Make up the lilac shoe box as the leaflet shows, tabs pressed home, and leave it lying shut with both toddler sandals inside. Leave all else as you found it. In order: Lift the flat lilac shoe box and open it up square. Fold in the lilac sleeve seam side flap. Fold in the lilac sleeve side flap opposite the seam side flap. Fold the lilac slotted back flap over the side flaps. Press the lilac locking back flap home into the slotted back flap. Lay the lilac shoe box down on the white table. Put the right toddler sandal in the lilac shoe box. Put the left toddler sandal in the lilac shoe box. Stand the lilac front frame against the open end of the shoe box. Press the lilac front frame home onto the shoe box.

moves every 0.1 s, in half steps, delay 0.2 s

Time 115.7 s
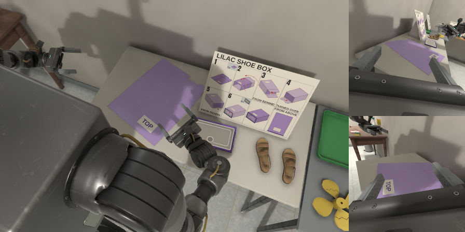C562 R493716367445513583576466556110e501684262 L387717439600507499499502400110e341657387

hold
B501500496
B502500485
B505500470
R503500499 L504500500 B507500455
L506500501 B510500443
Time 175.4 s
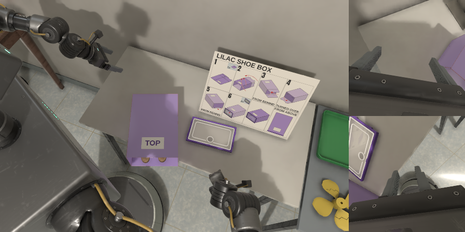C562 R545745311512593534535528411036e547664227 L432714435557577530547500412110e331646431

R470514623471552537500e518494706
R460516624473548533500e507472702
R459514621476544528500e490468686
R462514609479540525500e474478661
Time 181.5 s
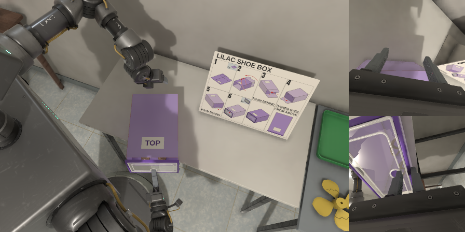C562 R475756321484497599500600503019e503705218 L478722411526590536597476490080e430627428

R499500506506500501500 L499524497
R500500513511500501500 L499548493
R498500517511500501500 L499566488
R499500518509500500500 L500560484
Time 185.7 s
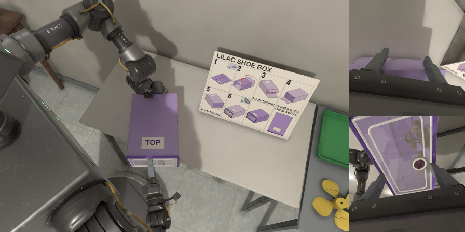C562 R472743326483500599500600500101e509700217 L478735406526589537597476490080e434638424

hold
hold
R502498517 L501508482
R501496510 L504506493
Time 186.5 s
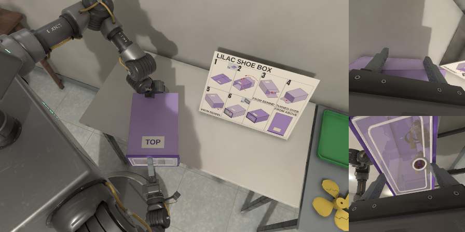C562 R473741328486500599500600500101e508701217 L481733408527590536596477486080e432637425

R515494581500528500500 L588498552498526499500e499490502
R515498581500528500500 L587502549498526499500
R512504570500524500500 L572510539498524499500
R512508554499518502500 L555516525498518499500
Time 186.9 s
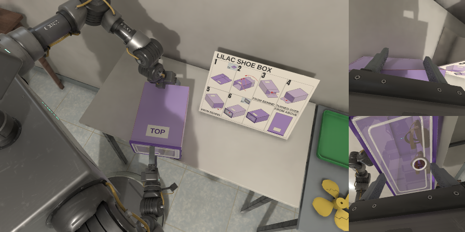C562 R476740343505500600500600500101e500709224 L498733420533590529592477469080e431634426

R508508532 L531516510500510500500
R505502516500504500500
hold
hold
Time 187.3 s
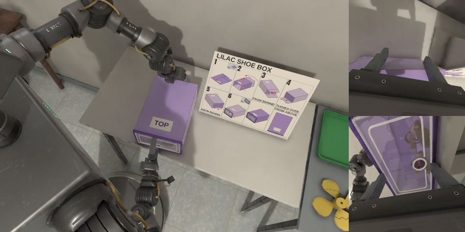C562 R477742347511501599500600500101e495712229 L504735423534590527590477463080e433636425

hold
R502486480 L500486500497500501530
R504470454 L502464508
R525444434 L499426506
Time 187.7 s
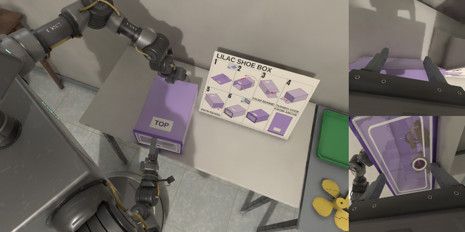C562 R477741346511500599500600500101e495712229 L504733423534590526590477464080e433636425

R548424433 L487402495
R557422445 L461396479e472420521
R547436459 L435410469e459426525
R528462479 L414428460e458436523
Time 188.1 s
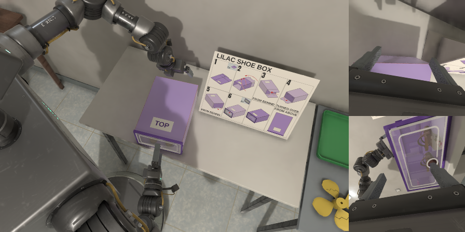C562 R485728334511501599500600499101e504703216 L500716422534590527590476464110e429624428

L407442458500500500500e457446520
L418458462
L438470471
L467486485
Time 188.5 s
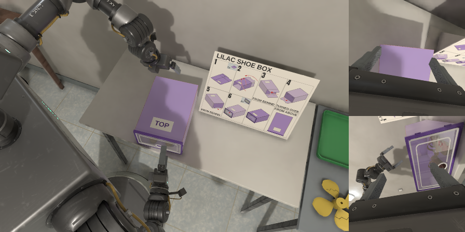C562 R487724332511500599500600500101e508699213 L485705415535590527590476464110e421613432

L487494495
hold
R500500500
hold
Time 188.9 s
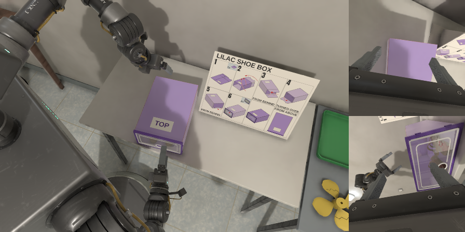C562 R488724332511500599500600500101e508699213 L481704413534590527590476464110e419611433

hold
hold
hold
R498500499
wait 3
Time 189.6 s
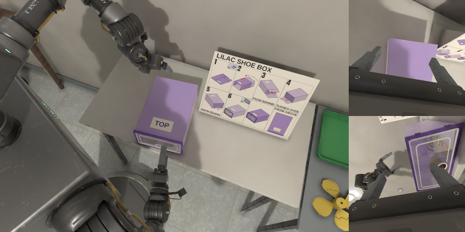C562 R487724332511500599500600500101e508699213 L481704413534590527590476464110e419611433

hold
hold
hold
hold
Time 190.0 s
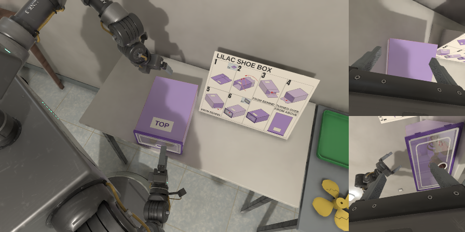C562 R487724332511500599500600500101e508699213 L481704413534590527590476464110e419611433

hold
hold
hold
hold
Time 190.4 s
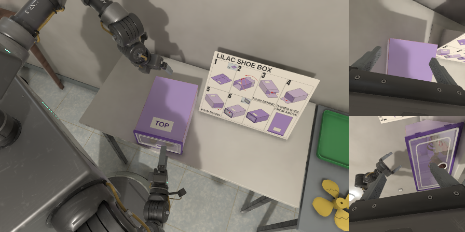C562 R487724332511500599500600500101e508699213 L481704413534590527590476464110e419611433

done
